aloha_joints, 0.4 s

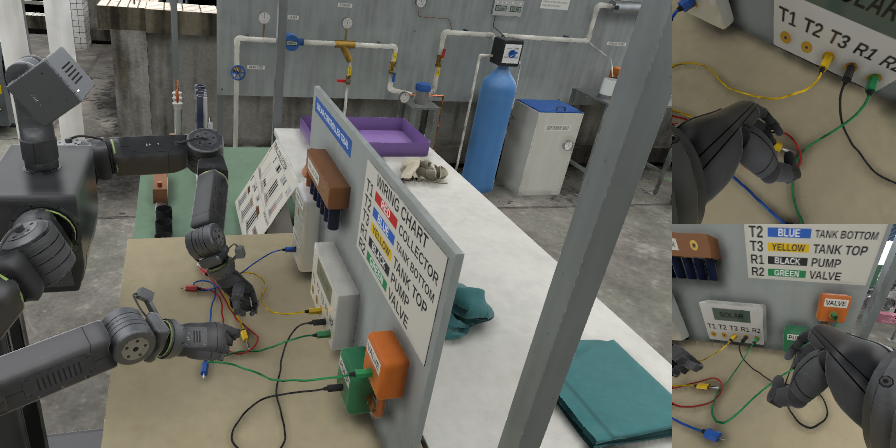R joints 113 122 -115 142 -98 34 -137, 373 -308 189, 29 60 -74, 96 -20 21, 15, tips 14 20 91, 14 59 91, 6 36 62, -8 34 55, -18 33 50. L joints 95 11 -112 110 -125 65 -2, 455 -98 76, 12 -70 -70, -60 -62 51, 15, tips 14 -20 91, 14 -59 91, 6 -36 63, -8 -34 55, -18 -33 50. Torso joints 674. Base. Camera 316 -1147 879, 26 85 -46, 96 -25 10
[1.656, 0.195, -1.948, 1.927, -2.181, 1.139, -0.040, 0.19, 0.014, -0.020, 0.091, 0.014, -0.059, 0.091, 0.006, -0.036, 0.063, -0.008, -0.034, 0.055, -0.018, -0.033, 0.050, 1.964, 2.121, -2.003, 2.473, -1.717, 0.591, -2.396, 0.19, 0.014, 0.020, 0.091, 0.014, 0.059, 0.091, 0.006, 0.036, 0.062, -0.008, 0.034, 0.055, -0.018, 0.033, 0.050, 0.674, 0.000, 0.000, 0.000]

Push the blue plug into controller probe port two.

[1.683, 0.128, -2.055, 2.011, -2.368, 1.064, -0.265, 0.19, 0.014, -0.019, 0.090, 0.014, -0.059, 0.091, 0.006, -0.036, 0.063, -0.008, -0.034, 0.054, -0.017, -0.033, 0.050, 1.965, 2.121, -2.002, 2.473, -1.718, 0.592, -2.396, 0.18, 0.014, 0.020, 0.091, 0.014, 0.059, 0.092, 0.006, 0.036, 0.061, -0.008, 0.034, 0.055, -0.018, 0.033, 0.050, 0.674, 0.000, 0.000, 0.000]
